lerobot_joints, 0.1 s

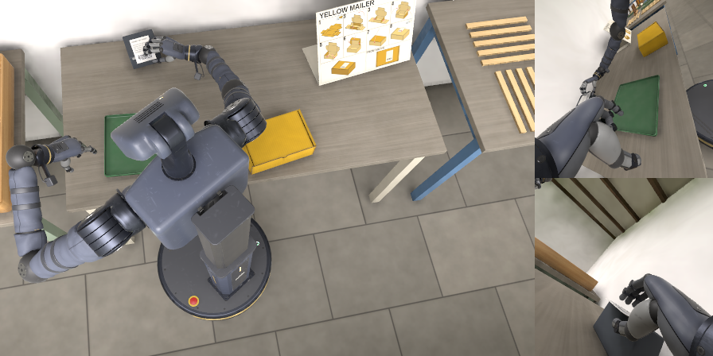R joints 35 25 -14 30 140 -69 -120, 661 -283 79, 60 62 -50, 34 36 87, 35, tips 15 22 124, 21 72 125, 4 72 125, -13 73 121, -28 74 109. L joints 26 42 -25 112 86 -86 -49, 424 161 169, 0 -9 -100, 1 100 -9, 53, tips 15 0 124, 15 -93 125, 6 -44 74, -10 -40 66, -21 -39 60. Torso joints 742. Base. Camera -337 160 1534, 21 -28 -94, -68 -73 6
{"right_j1.pos": 34.8, "right_j2.pos": 25.5, "right_j3.pos": -13.6, "right_j4.pos": 30.1, "right_j5.pos": 139.9, "right_j6.pos": -69.0, "right_j7.pos": -119.5, "right_grip.pos": 37, "right_thumb_x.pos": 14.8, "right_thumb_y.pos": 21.9, "right_thumb_z.pos": 124.1, "right_index_x.pos": 20.8, "right_index_y.pos": 72.2, "right_index_z.pos": 125.3, "right_middle_x.pos": 4.1, "right_middle_y.pos": 72.0, "right_middle_z.pos": 125.3, "right_ring_x.pos": -12.6, "right_ring_y.pos": 72.5, "right_ring_z.pos": 121.3, "right_little_x.pos": -27.6, "right_little_y.pos": 74.5, "right_little_z.pos": 109.3, "left_j1.pos": 26.0, "left_j2.pos": 42.4, "left_j3.pos": -25.0, "left_j4.pos": 112.4, "left_j5.pos": 85.9, "left_j6.pos": -85.7, "left_j7.pos": -49.1, "left_grip.pos": 56, "left_thumb_x.pos": 15.1, "left_thumb_y.pos": -0.1, "left_thumb_z.pos": 124.2, "left_index_x.pos": 15.2, "left_index_y.pos": -93.1, "left_index_z.pos": 125.3, "left_middle_x.pos": 6.2, "left_middle_y.pos": -43.6, "left_middle_z.pos": 74.2, "left_ring_x.pos": -9.7, "left_ring_y.pos": -40.0, "left_ring_z.pos": 66.0, "left_little_x.pos": -21.4, "left_little_y.pos": -39.2, "left_little_z.pos": 59.6, "t1.pos": 742.0, "forward.pos": 0.0, "left.pos": 0.0, "turn_left.pos": 0.0}

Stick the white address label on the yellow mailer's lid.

{"right_j1.pos": 34.6, "right_j2.pos": 25.6, "right_j3.pos": -13.6, "right_j4.pos": 30.4, "right_j5.pos": 139.8, "right_j6.pos": -68.7, "right_j7.pos": -119.3, "right_grip.pos": 37, "right_thumb_x.pos": 14.9, "right_thumb_y.pos": 21.6, "right_thumb_z.pos": 124.2, "right_index_x.pos": 20.8, "right_index_y.pos": 72.4, "right_index_z.pos": 125.3, "right_middle_x.pos": 4.1, "right_middle_y.pos": 72.0, "right_middle_z.pos": 125.4, "right_ring_x.pos": -12.6, "right_ring_y.pos": 72.5, "right_ring_z.pos": 121.3, "right_little_x.pos": -27.5, "right_little_y.pos": 75.0, "right_little_z.pos": 109.1, "left_j1.pos": 26.1, "left_j2.pos": 42.4, "left_j3.pos": -25.0, "left_j4.pos": 112.4, "left_j5.pos": 86.0, "left_j6.pos": -85.7, "left_j7.pos": -49.1, "left_grip.pos": 55, "left_thumb_x.pos": 14.9, "left_thumb_y.pos": -0.1, "left_thumb_z.pos": 124.2, "left_index_x.pos": 14.9, "left_index_y.pos": -93.2, "left_index_z.pos": 125.5, "left_middle_x.pos": 6.2, "left_middle_y.pos": -43.6, "left_middle_z.pos": 74.3, "left_ring_x.pos": -9.7, "left_ring_y.pos": -40.0, "left_ring_z.pos": 66.1, "left_little_x.pos": -21.1, "left_little_y.pos": -39.2, "left_little_z.pos": 59.7, "t1.pos": 741.9, "forward.pos": 0.0, "left.pos": 0.0, "turn_left.pos": 0.0}
